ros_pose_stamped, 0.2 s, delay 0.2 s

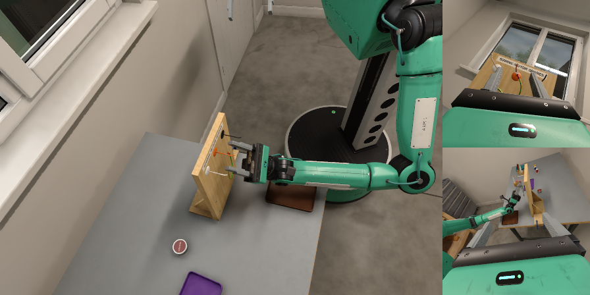R 454 -4 433, 32 83 -45, 90 -42 -14, 110. L 635 360 273, 68 -7 73, -42 -86 30, 60. Camera 673 774 945, -2 -56 -83, -96 26 -15
right_pose: {position: {x: 0.4536, y: -0.0038, z: 0.4325}, orientation: {x: -0.737, y: -0.425, z: -0.409, w: 0.330}}
right_gripper: {position: 0.1100}
left_pose: {position: {x: 0.6355, y: 0.3600, z: 0.2730}, orientation: {x: 0.364, y: 0.063, z: 0.893, w: 0.258}}
left_gripper: {position: 0.0597}

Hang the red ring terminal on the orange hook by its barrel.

right_pose: {position: {x: 0.4536, y: -0.0037, z: 0.4325}, orientation: {x: -0.737, y: -0.425, z: -0.409, w: 0.330}}
left_pose: {position: {x: 0.6197, y: 0.3697, z: 0.2718}, orientation: {x: 0.364, y: 0.064, z: 0.892, w: 0.259}}
